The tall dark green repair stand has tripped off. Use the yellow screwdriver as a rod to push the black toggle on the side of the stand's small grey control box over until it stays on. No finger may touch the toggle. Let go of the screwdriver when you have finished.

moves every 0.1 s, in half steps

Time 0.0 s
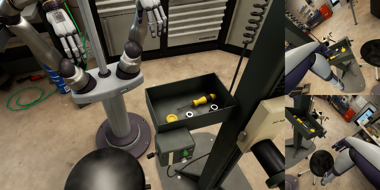C548 R430607410500600500548500412106t516488636i528615637m505616638r482616634 L501599430500600501452499588106t517512636i528385637m506384638r482384634

Li500501500r500501500
L507504495t500494501i499506501m500506500r501506500
L519510488t500489501i499511501m500512500r501512500
L529518478500502500500t500488501i499513500m500512500r501512500
L537524471500504498500t500488500i499511500m500512500r501512500
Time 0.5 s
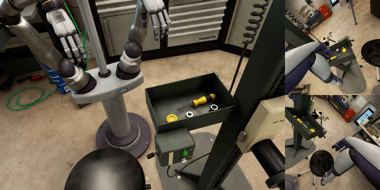C548 R430607410500600500548500412106t516488636i528615637m506616638r482616634 L505602426500600501453499588087t517501637i527398638m505396638r483396634

L546530466498504498500t500489500i499510500m500512500r501512500
L554536463498504498500t500489500i499512500m500512500r501512500
L559540456498504496500t500488500i499511500m500512500r501512500
L563542454498504496500t500489500i499511500m500512500r501512500
L566546451496504497500t500491500i499511500m500511500r501511500
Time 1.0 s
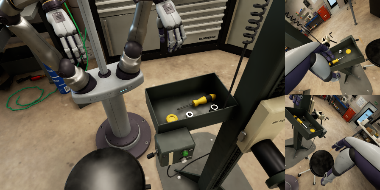C548 R430607410500600500548500412106t516488636i528615637m506616638r482616634 L521612415501600499456501590053t517484637i526414638m505414638r485414634

L568548451496504497500t500492500i500505500m500505500r500505500
L570550451496504497500t500498500i500505500m500504500r500504500
L572552448496504497500t500497500
L570552451496504497500t500498499i500504499
L566552451496504497500t500489498i499507499m500504499
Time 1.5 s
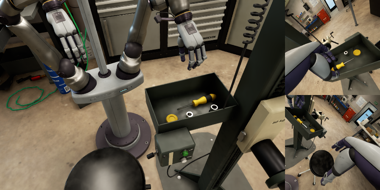C548 R430607410500600500548500412106t516488636i528615637m506616638r482616634 L539626401504600496460505591040t517477637i525422638m506420638r486420634

L565550455494504497500t500497500i500501500m500501500
L559550458494504497500t500501500i500498500m500499500
L555546461496504497500m500498500
L548544464496504497500m500499500
L541540473496502497500
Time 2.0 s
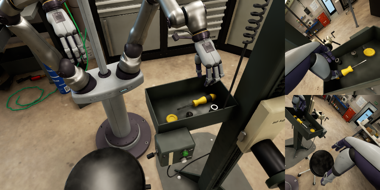C548 R430607410500600500548500412106t516488636i528615637m505616638r482616634 L554638390505599491463510593040t517477636i525421638m506420638r486420634

L532534480
L518522486498500498500
L507510493
hold
hold
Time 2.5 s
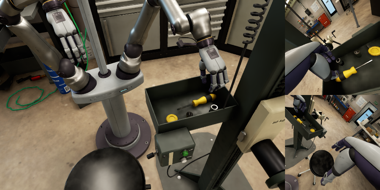C548 R430607410500600500548500412106t516488636i528615637m505616638r482616634 L558642388506599490464512592040t517477636i525421638m506420638r486420634

L502512502
L504526501
L504540499498502500500
L504546499
L506552501
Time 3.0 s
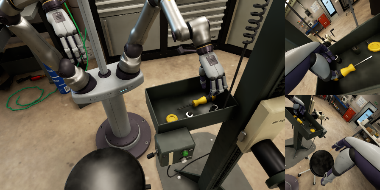C548 R430607410500600500548500412106t516488636i528615637m506616638r482616634 L559651388506599489464512593040t517477636i525421638m505420638r486420634

L504552501498500502500
L504552499
L504550499
L502542500
L500534500t500498500i500502500m500503500r500503500
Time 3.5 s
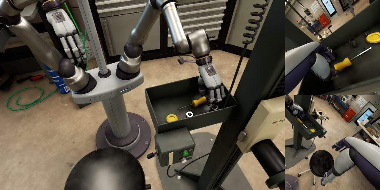C548 R430607410500600500548500412106t516488636i528615637m505616638r482616634 L560664388505599489464513592040t517477636i525421638m505420638r486420634

L500524500t500496500i500504500m500505500r500505500
L500518500t500501500r500505500
Li500504500m500505500r500505500
L500502500i500504500m500505500r500505500
Lt500503501i500504500m500505500r500505500
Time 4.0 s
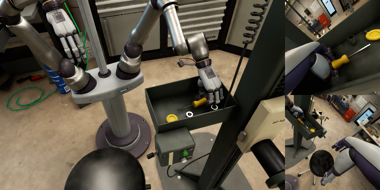C548 R430607410500600500548500412106t516488636i528615637m505616638r482616634 L560667388505599489464513592031t517475636i524427638m506428638r486428634

Li500504500m500505500r500505500
Li500504500m500505500r500505500
Li500504500m500505500r500505500
Li500504500m500499500r501506500
Li500504500r500501500
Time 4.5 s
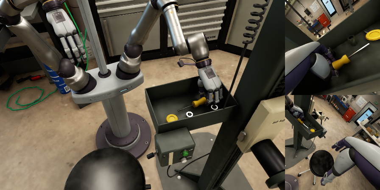C548 R430607410500600500548500412106t516488636i528615637m505616638r482616634 L560667388505599489464513592027t517476637i524433638m506432638r487435634

Li500504500
Lt500492499i500502499m500503499r500503499
Lt501478495i499509497m500508498r500504498
Lt503465489i499516493m500512496r500505498
Lt503463487i498519492m500510496r500506498
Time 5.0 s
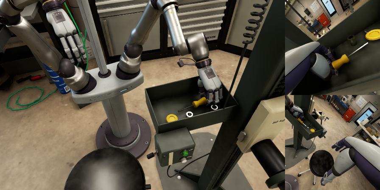C548 R430607410500600500548500412106t516488636i528615637m506616638r482616634 L560667388505599489464512593022t517473636i524434638m506434638r487435634

L502494500i498521491m500512495
L502482500
L495458493498498502500
L488436487497496506500
L481420492495494511500
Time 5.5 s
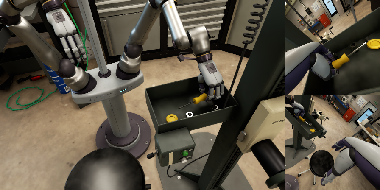C548 R430607410500600500548500412106t516488636i528615637m505616638r482616634 L558657386502599487462513592022t518472636i524434638m506434638r487436634

L474414503494494513500
L468416516490496517500
L465424525489498522500
L462438531487498524500
L458450534485498526500
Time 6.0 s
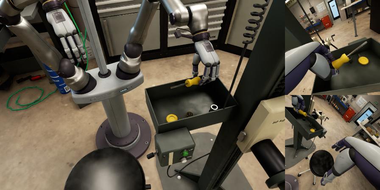C548 R430607410500600500548500412106t516488636i528615637m506616638r482616634 L548637392485596477456515589021t518472636i524434638m506434638r487436634

L455466540484498528500
L451478541484498530500
L451490541484496530500
L449502539484496530500
L449514539486494530500
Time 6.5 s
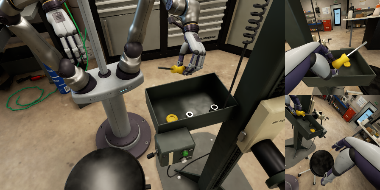C548 R430607410500600500548500412106t516488636i528615637m506616638r482616634 L533633402461583461449515585021t518472636i524434638m505434638r487436634

L446524535486492530500t501465488
L443532530486490528500
L443542526489488526500
L440550522491488525500
L440554516493486525500
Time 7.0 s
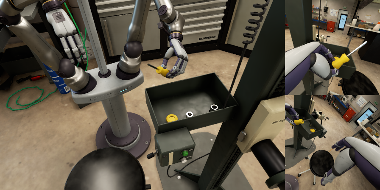C548 R430607410500600500548500412106t516488636i528615637m506616638r482616634 L516643408447566447437510577021t518472637i524434638m506434638r487436634

L441558510497482523500
L440558506500480518500
L442562502502478516500
L445562497504476516500t500465487
L447564493508474513500
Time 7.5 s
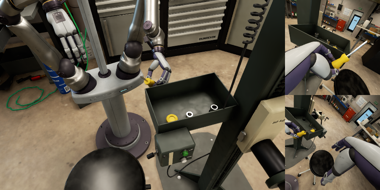C548 R430607410500600500548500412106t516488636i528615637m505616638r482616634 L501660409449558437421498562021t518472637i524434638m505434638r487436634

L450562488509474511500
L454560484511472509500
L457556481511470507500
L461558477509468505500
L468556472506470501500
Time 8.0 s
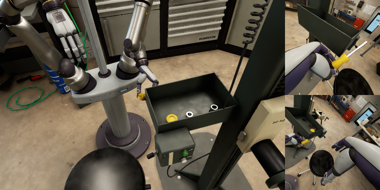C548 R430607410500600500548500412106t516488636i528615637m506616638r482616634 L490676403464561430408488536021t517472637i524434638m506434638r487436634

L474556467502470500500
L481556462498470498500
L488556453491472495500
L495554446489472493500
L500552439485474492500
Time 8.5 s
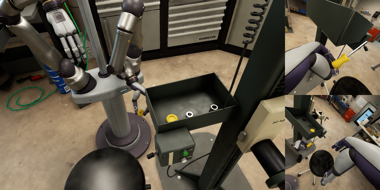C548 R430607410500600500548500412106t516488636i528615637m505616638r482616634 L487691391487558420401492511021t517472637i524434638m506434638r487436634

L503552433483476490500
L507552429480478488500
L513550428478478487500
L515548427476480487500
L516546425474482487500
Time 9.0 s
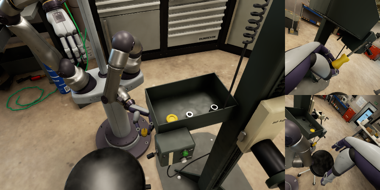C548 R430607410500600500548500412106t516488636i528615637m506616638r482616634 L491704370510541409401504491021t517472637i524434638m506434638r487436634

L519542427474484487500
L519540429476486487500
L520538433478488487500t499465487m500512494
L520536437478488487500
L517530443478490489500
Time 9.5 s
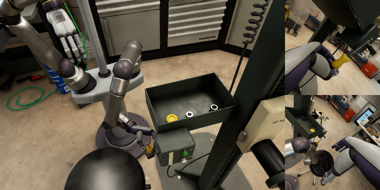C548 R430607410500600500548500412106t516488636i528615637m505616638r482616634 L497713352526518405404513476021t517472637i524434637m505434638r487436634

L516526450481492490500
L513520460485494492500
L513514472489496493500
L506506485
hold
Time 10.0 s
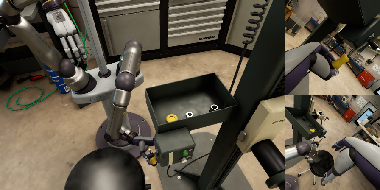C548 R430607410500600500548500412106t516488636i528615637m506616638r482616634 L500717344531507405406515471021t517472637i524434637m505434638r487436634

L500500500500500500500
L500500500
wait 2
L503500494
L504502485
L507504477
L508504471
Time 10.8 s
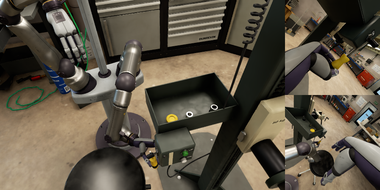C548 R430607410500600500548500412106t516488636i528615637m505616638r482616634 L501717341531507405406515471021t517472637i524434637m505434638r487436634

L510502470
L507498477
L500492488
L497488494
L494484497
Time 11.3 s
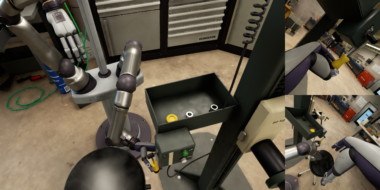C548 R430607410500600500548500412106t516488636i528615637m506616638r482616634 L502716335531507405406515471021t517472637i524434637m505434638r487436634

L494480499
L494478499
L494474497
L492470497
L492472497
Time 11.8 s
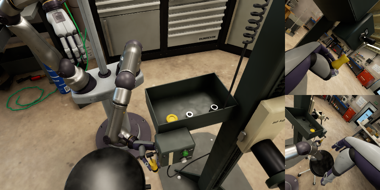C548 R430607410500600500548500412106t516488636i528615637m505616638r482616634 L500711335531507405406515471021t516472636i524434637m506434638r487435634

L494476497
L496490501
L498498500
hold
hold
